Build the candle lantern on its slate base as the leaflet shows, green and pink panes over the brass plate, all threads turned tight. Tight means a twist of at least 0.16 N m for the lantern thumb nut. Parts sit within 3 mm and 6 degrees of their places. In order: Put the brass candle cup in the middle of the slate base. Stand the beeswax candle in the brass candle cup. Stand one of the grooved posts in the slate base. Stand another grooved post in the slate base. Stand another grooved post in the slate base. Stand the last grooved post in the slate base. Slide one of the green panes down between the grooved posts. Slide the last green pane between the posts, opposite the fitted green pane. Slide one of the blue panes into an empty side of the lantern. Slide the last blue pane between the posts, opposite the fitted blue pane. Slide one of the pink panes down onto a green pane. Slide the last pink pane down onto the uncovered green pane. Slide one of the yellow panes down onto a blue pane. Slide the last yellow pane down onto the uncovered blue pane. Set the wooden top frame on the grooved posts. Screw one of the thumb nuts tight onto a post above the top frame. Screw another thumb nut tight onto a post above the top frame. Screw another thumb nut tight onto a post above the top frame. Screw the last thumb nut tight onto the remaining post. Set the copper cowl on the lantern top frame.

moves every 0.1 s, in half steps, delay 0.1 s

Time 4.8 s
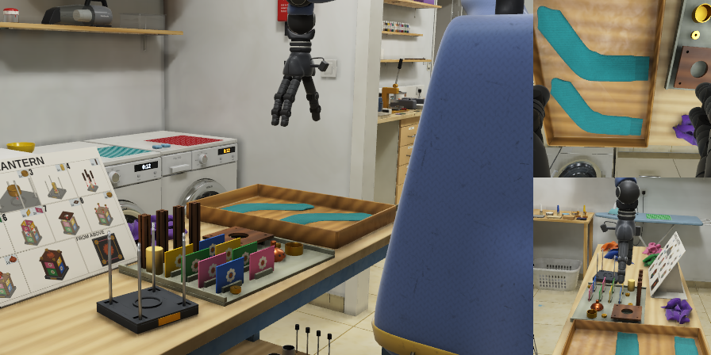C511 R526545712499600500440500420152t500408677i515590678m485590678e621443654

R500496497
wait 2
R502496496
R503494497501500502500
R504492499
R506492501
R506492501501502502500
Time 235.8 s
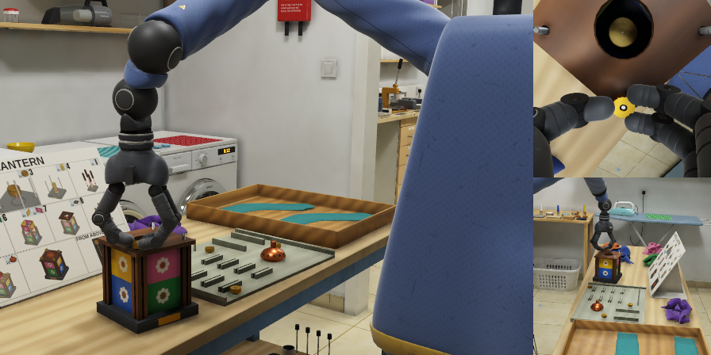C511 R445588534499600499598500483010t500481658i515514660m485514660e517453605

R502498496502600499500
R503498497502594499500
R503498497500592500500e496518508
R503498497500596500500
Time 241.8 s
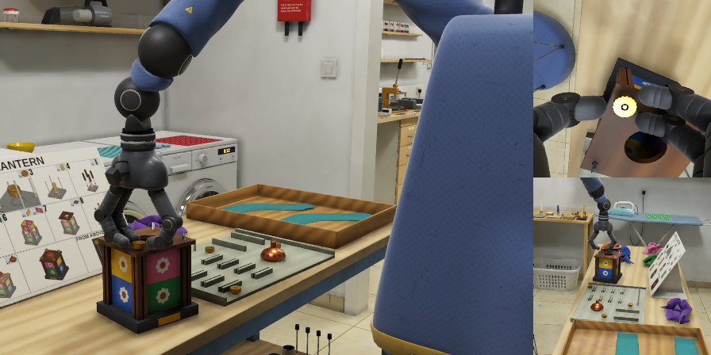C511 R446588533499600500410500545029t500473658i515525660m485525660e524423565

R500498497500502500500t500505501i500495500m500495500
R497498497e493512516
R497498497502502499500i500495500m500495500e491516528
Rt500503500i500495500m500495500e493516529
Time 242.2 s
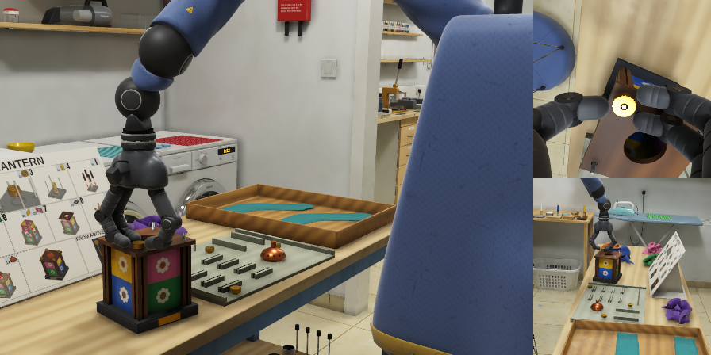C511 R446588534499600499411500545022t500477659i515522660m485521660e524424567

R502498499500502500500t500503500i500495500m500495500
R503498497500504500500t500500499i500495500m500495500
Rt500498500i500495500m500495500
R500498497501506502500i500500499m500495500
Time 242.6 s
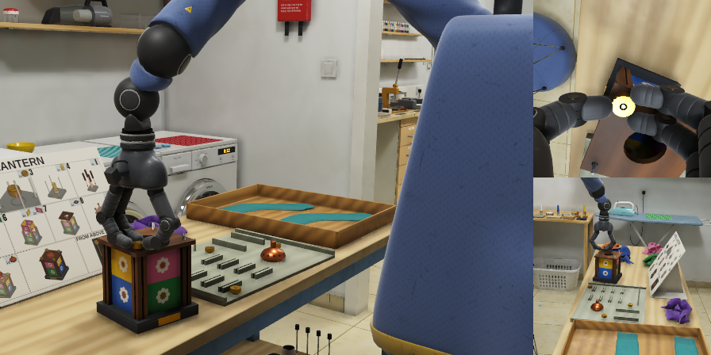C511 R446588534500600499412500547015t500479659i515517660m485516660e524425570

R500498497501518502500t500503499i500498499m500498499
R502498496500534500500t500507497i500496497m500497497
R502498496500554500500t500509496i500494497m500496496
R500498497500570500500t500506497m500495497e492514522
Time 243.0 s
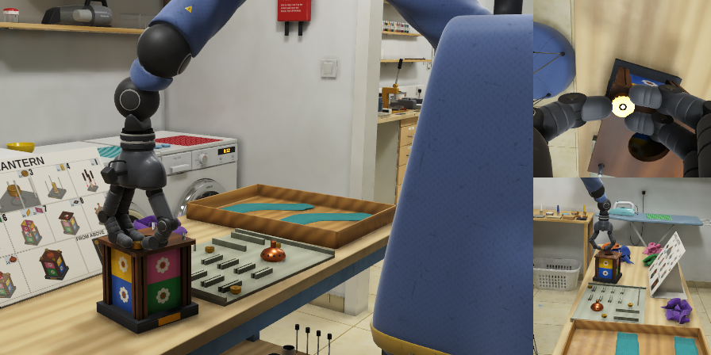C511 R446588534499600499418500558012t500480658i515515660m485514660e523426572

R497498497500588500500t500506497i500494497m500494497
R497498497500600500500
R497498497500606500500i500494498m500495498e489532547
R499498498500608500500
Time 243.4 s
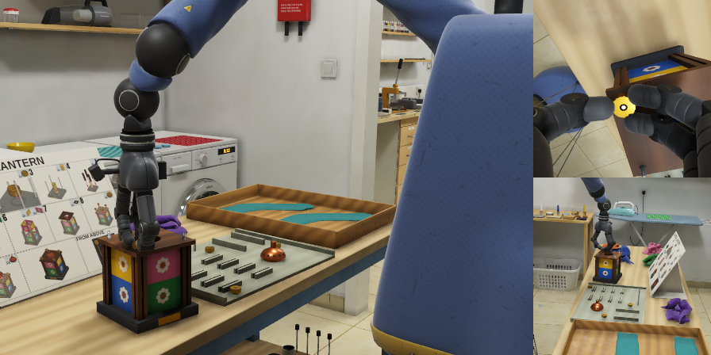C511 R446588533499600499465500594010t500481658i515515659m485513659e522430579

R499496498502608499500
R499498498502608499500e487538544
R499498498500608500500
R499498498500608500500e489538540
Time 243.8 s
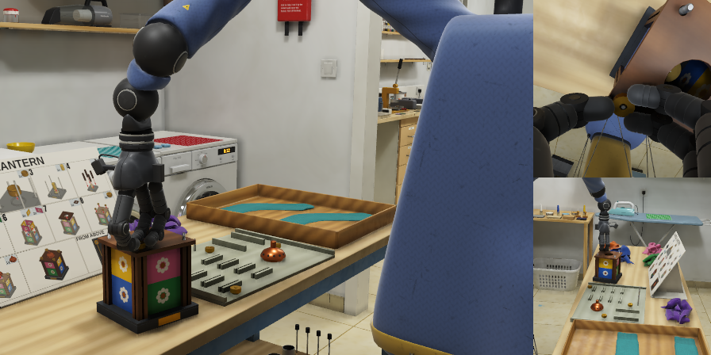C511 R446588534499600499541501591010t500481658i515514660m485513660e520437588

R499498498500608500500
R499498498502606499500
R500498500502604499500e488538533
R500498500500604500500
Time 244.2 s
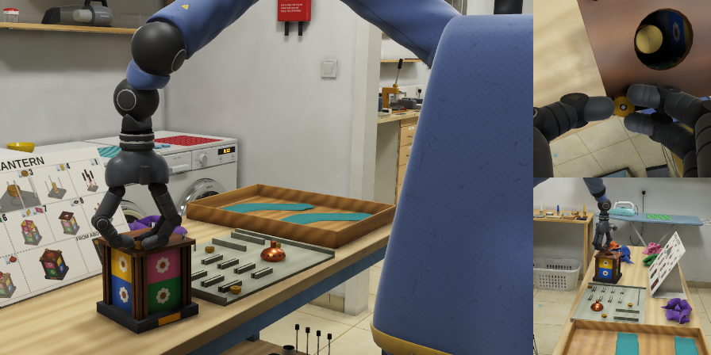C511 R445588534499600499593501536010t500481658i515514660m485513660e518444597

R500498500500604500500e491536530
R500498500500604500500
R502498499502602499500
R502498499500602500500e491538528
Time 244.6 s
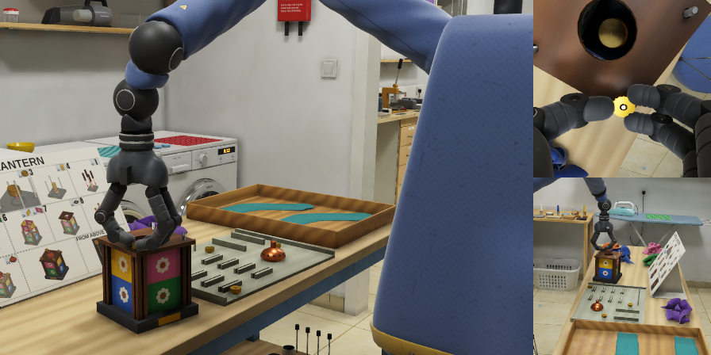C511 R445588534499600499593501463010t500481658i515514660m485513660e517451603

R503498500499602498500
R503498500499602498500
R503498500500604500500e492538522
R503498497500602500500t500506498i500494496
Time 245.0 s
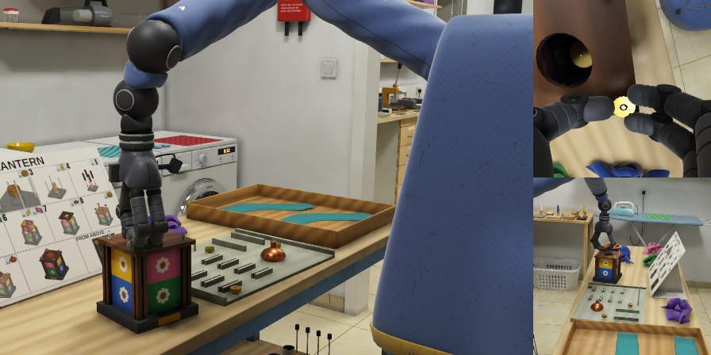C511 R445588534499600499543499410010t500481658i515514660m485513660e515460609

R503496497500602500500e493532516
R503498497500602500500
R505498496500602500500
R505498496499602498500e494532515
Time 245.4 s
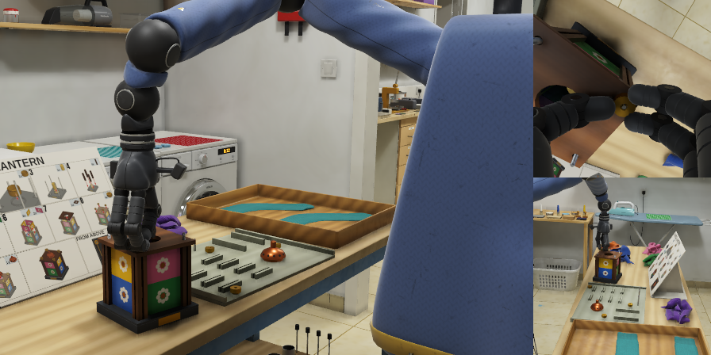C511 R446588535499600499471499404010t500482658i515515660m485513660e514466613

R502496496499602498500
R503496495500602500500
R503496495500602500500
R502496496500604500500e492532509
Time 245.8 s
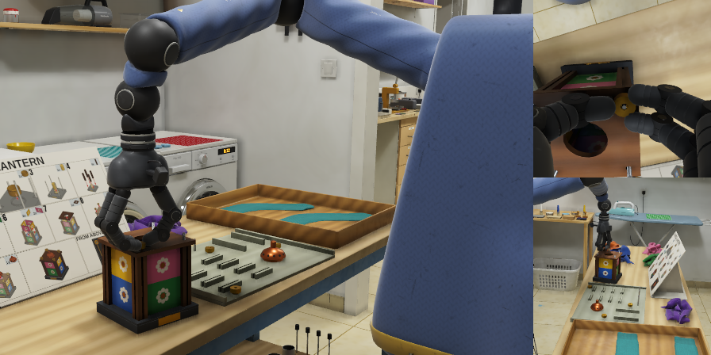C511 R446588534499600499414499449010t500482658i515515660m485513660e513473616

R501498494500594500500
R502496496500558500500
hold
hold
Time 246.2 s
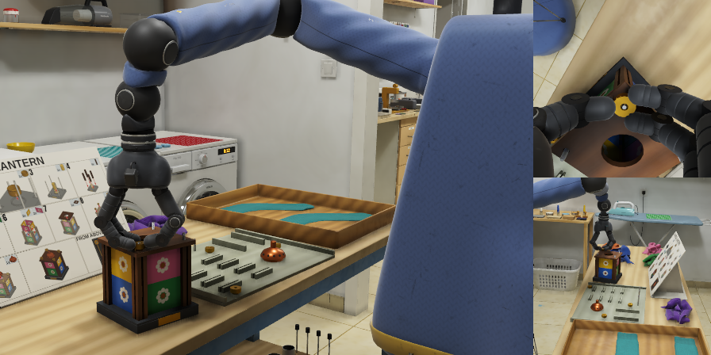C511 R446588534499600499400499508010t500482658i515515660m485513660e512478618

Rt500505498i500492496
Rt500502499i500496498m500497499e502486493
R500496497500498500500t500499500i500501500m500501500e504476489
R502498496500496500500t500498500i500502500m500502500e504474489
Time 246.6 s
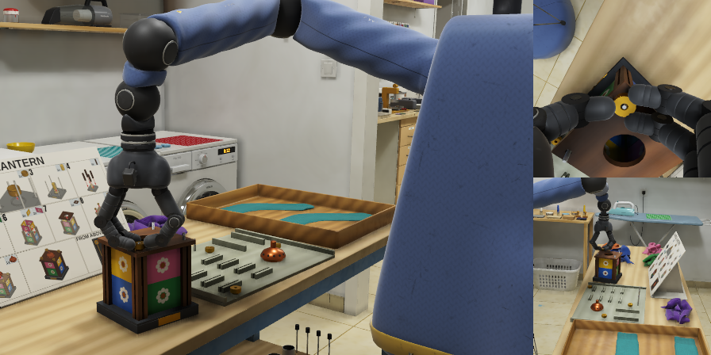C511 R446588534500600499400500509010t500482658i515515660m485513660e512477618

R502498496500496500500t500497500i500503500m500503500e504478492
R500498497501492502500t500496500i500504500m500504500e502484493
R500498497501486502500t500493500i500508500m500510500
R500498497500468500500t500495500m500511499
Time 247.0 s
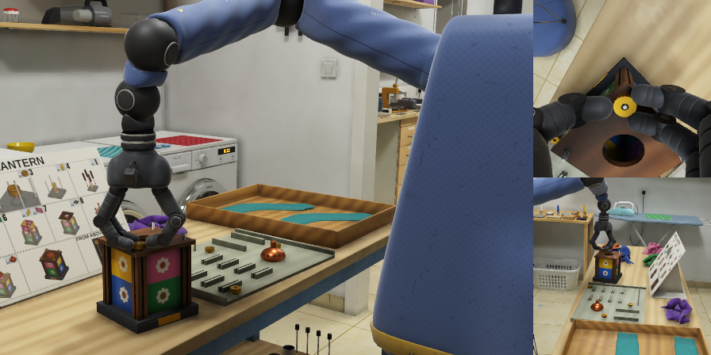C511 R446588534499600500400499506017t500478658i515519661m485517661e513472615

R500498497500448500500m500506499
R500498500500426500500i500501499e505480493
R500498500500410500500m500499500
R500498497500402500500e507470487
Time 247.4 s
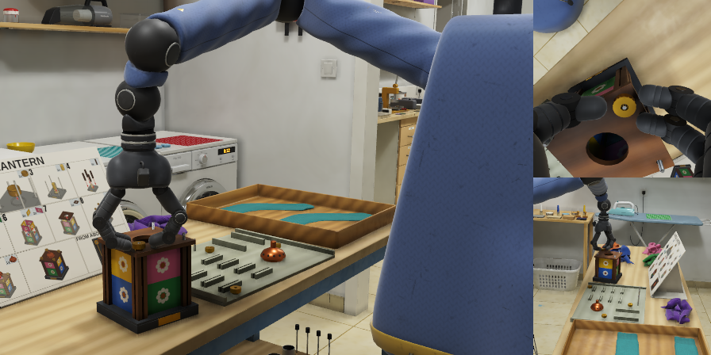C511 R446588534499600500404499471029t500473658i515525660m485526660e513469614

R500498497500400500500
R499496498500402500500e507468484
R499496498500406500500
R500498497500408500500e501490494
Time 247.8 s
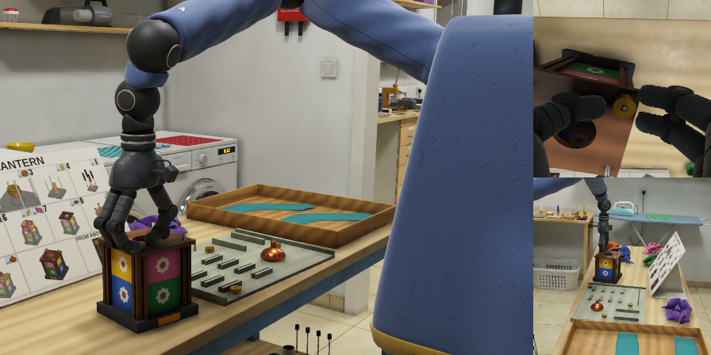C511 R446588534499600499447499415029t500473658i515525660m485525660e515462611

R500498497500406500500
R499498498500402500500
R499498498501398502500e505470478
R499498496501398502500
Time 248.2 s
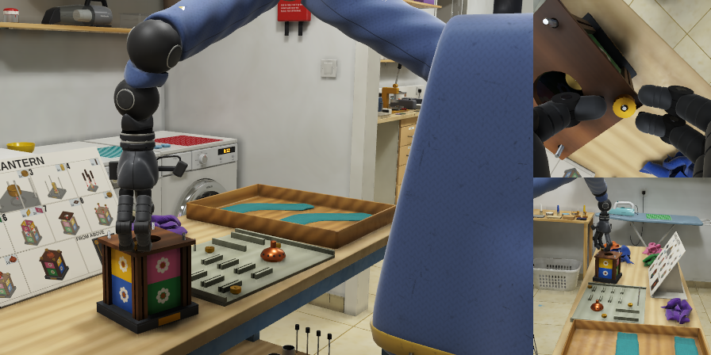C511 R446588535500600499512499401029t500473658i515525660m485525660e516458609

R499496496500398500500e507466474
R500498497500396500500
R499498498500396500500e506466472
R499498496500394500500
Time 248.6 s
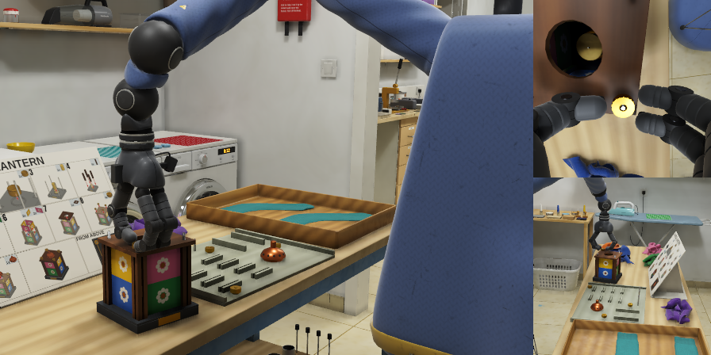C511 R446588534500600500570500428029t500473658i515525660m485525660e517451603

R499498496500394500500e506466467
R500498497500394500500
R502496496500394500500
R502496496498394501500e508468465
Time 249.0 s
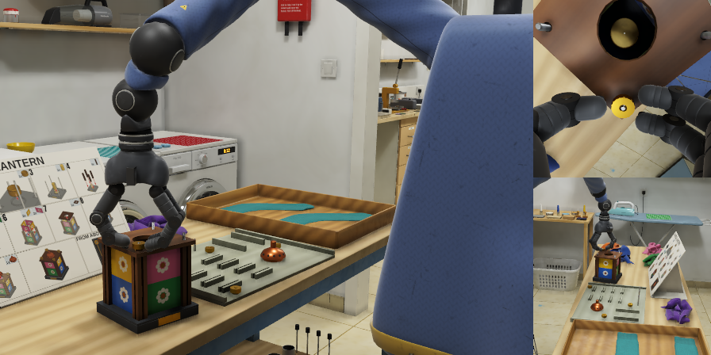C511 R445588534500600500600500506029t500473658i515525660m485525660e519443596

R502498496498394501500
R502498496500394500500
R503498497500394500500e506472459
R502498499500394500500
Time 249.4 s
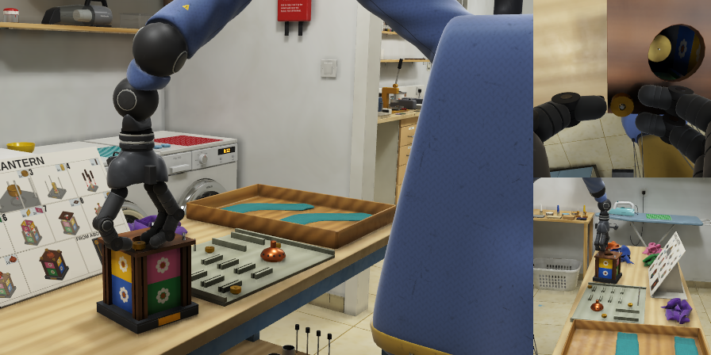C511 R446588534500600500567501574029t500473658i515525660m485525660e520436588

R502498496498394501500e508470455
R502498496498396501500
R502496499500396500500
R503498500500394500500
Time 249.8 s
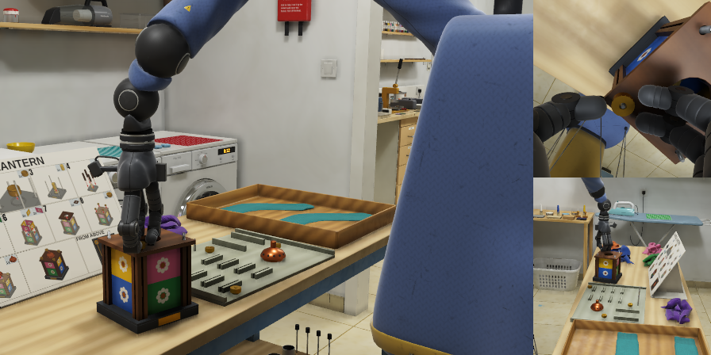C511 R446588534499600499507501600029t500473658i515525660m485525660e522429578

R502498499500394500500e505478449
R502498499500394500500
R502496499500396500500
R502496499498428501500
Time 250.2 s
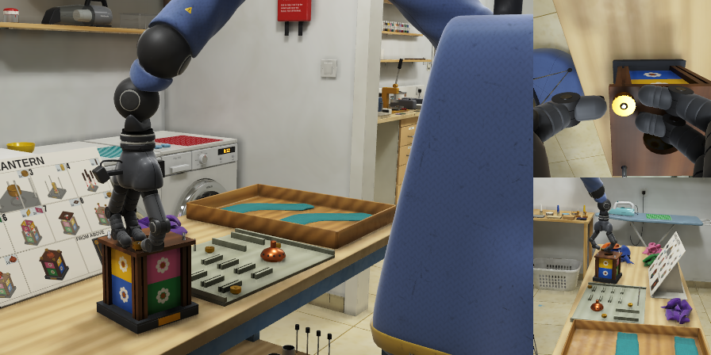C511 R446588534500600500429500570029t500473658i515525660m485525660e524424567

R502498499498470501500
hold
hold
R499498498t500503500i500498500m500498500
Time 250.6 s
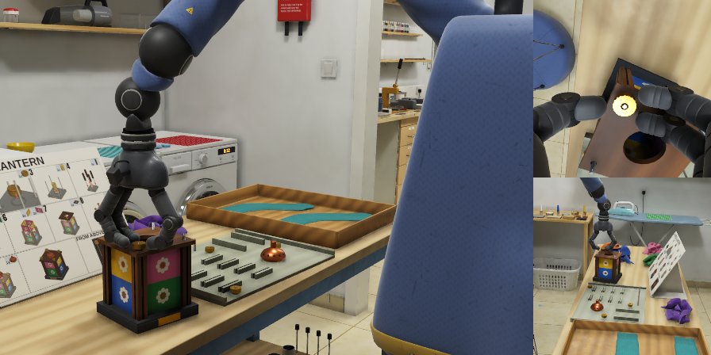C511 R446588534499600499410500544029t500473658i515525660m485525660e525423563

Rt500505500i500495500m500495500e493510513
Re492514525
R500498497500502500500t500504500i500495500m500495500e491514528
Ri500495500m500495500e494512518
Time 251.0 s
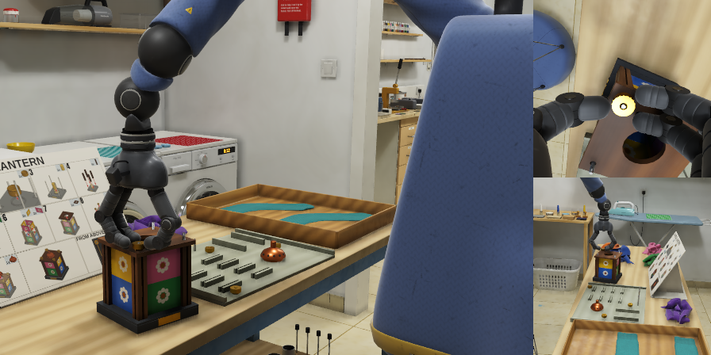C511 R446588534499600499410500544021t500477658i515521660m485521660e524423566

R500498497500504500500t500503500m500495500
Rt500498500i500495500m500495500
R500498497503506500500i500495500m500495500
R500498497503518500500i500501500m500499500e490516529
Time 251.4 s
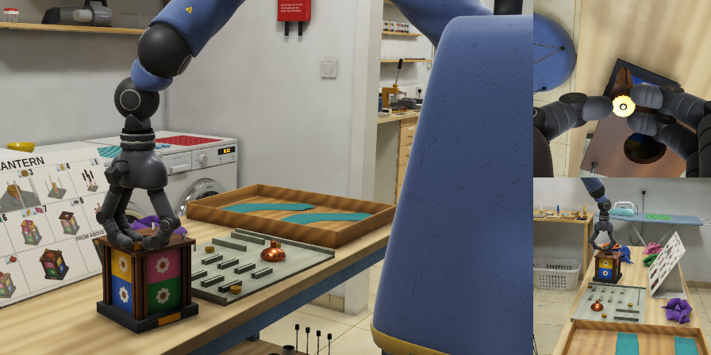C511 R446588534499600499411500546014t500479659i515516660m485516660e524425568

R502498496500534500500t500505498i500498498m500498498e488530558
R502500499498554501500t500511495i500494496m500494496
R502500499500570500500t500513494i500491495m500491495
R502498496502588499500
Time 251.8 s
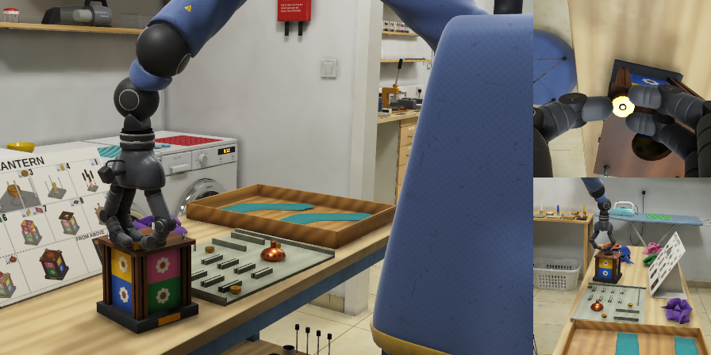C511 R446588534499600499424500565012t500480657i515515659m485514659e523428576

R499498496500602500500t500511495i500490496m500490496
R499498496500606500500i500490495m500490495
R500498497500606500500e488538546
R497500497500606500500t500511494
